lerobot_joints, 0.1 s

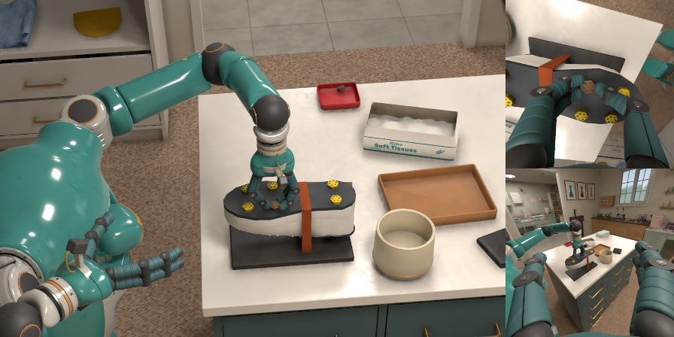R joints 39 62 53 131 -62 79 -78, 283 -250 450, 54 84 -7, 84 -54 1, 126, tips 0 -75 146, 12 74 147, -12 74 147. L joints 94 60 -60 105 -80 101 -94, 442 163 161, 0 0 -100, -94 -33 0, 15, tips 0 16 146, 12 -15 147, -12 -16 147. Torso joints 476. Base. Camera 603 -1137 1364, -12 75 -65, 99 12 -4
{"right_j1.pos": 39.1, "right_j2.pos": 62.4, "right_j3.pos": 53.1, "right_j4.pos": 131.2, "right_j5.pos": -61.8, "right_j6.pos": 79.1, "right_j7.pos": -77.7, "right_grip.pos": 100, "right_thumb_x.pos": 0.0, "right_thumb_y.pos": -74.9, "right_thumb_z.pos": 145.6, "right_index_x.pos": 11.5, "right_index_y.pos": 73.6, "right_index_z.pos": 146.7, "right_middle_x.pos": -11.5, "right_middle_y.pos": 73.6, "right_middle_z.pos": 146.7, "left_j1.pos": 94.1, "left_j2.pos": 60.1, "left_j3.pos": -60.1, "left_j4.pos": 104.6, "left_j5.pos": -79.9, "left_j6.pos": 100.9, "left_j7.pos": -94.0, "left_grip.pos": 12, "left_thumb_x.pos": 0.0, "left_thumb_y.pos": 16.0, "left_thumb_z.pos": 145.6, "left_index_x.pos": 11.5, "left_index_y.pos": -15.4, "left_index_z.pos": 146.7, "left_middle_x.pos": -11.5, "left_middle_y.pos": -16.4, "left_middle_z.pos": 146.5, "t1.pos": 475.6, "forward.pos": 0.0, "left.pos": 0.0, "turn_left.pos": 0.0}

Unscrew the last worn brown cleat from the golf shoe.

{"right_j1.pos": 39.0, "right_j2.pos": 62.4, "right_j3.pos": 53.1, "right_j4.pos": 131.3, "right_j5.pos": -61.8, "right_j6.pos": 79.1, "right_j7.pos": -77.7, "right_grip.pos": 100, "right_thumb_x.pos": 0.0, "right_thumb_y.pos": -74.9, "right_thumb_z.pos": 145.6, "right_index_x.pos": 11.5, "right_index_y.pos": 73.6, "right_index_z.pos": 146.8, "right_middle_x.pos": -11.5, "right_middle_y.pos": 73.6, "right_middle_z.pos": 146.8, "left_j1.pos": 95.9, "left_j2.pos": 60.7, "left_j3.pos": -62.6, "left_j4.pos": 104.4, "left_j5.pos": -78.8, "left_j6.pos": 99.3, "left_j7.pos": -65.4, "left_grip.pos": 0, "left_thumb_x.pos": 0.0, "left_thumb_y.pos": 5.0, "left_thumb_z.pos": 141.6, "left_index_x.pos": 11.5, "left_index_y.pos": -7.4, "left_index_z.pos": 143.7, "left_middle_x.pos": -11.5, "left_middle_y.pos": -8.4, "left_middle_z.pos": 143.5, "t1.pos": 475.8, "forward.pos": 0.1, "left.pos": -0.2, "turn_left.pos": 0.0}
